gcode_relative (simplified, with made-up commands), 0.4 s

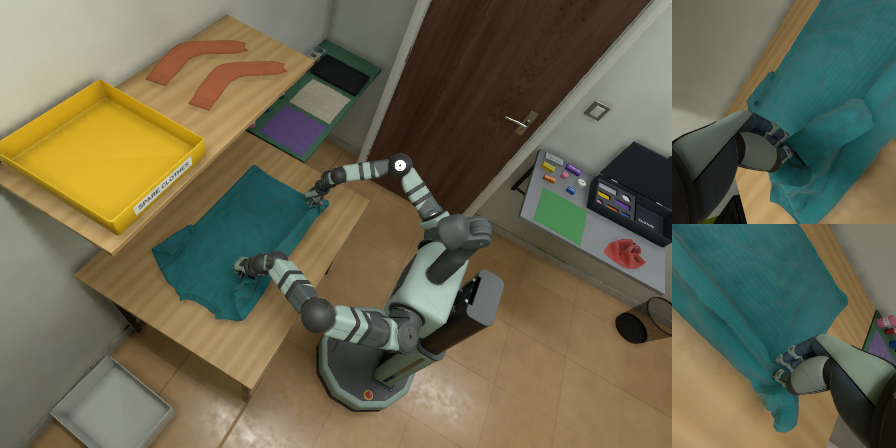R 571 -207 69, -37 0 -93, 93 0 -37, 0, tips 13 40 102, 19 47 105, 4 47 104, -10 43 102. L 608 224 128, -16 2 -99, -98 10 16, 0, tips 10 -41 101, 18 -49 105, 3 -48 105, -10 -43 102. Base. Camera 286 699 1429, 10 -54 -83, -86 -47 20

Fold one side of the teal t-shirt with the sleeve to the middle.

T1 G91 G1 X14.4 Y-0.5 Z-16.0 A-0.3 B4.8 C0.0 S0.0
T1 M100 (index) 0.0 -1.2 0.1
T2 G91 G1 X31.7 Y-0.5 Z-32.1 A0.4 B2.1 C-3.0 S0.0
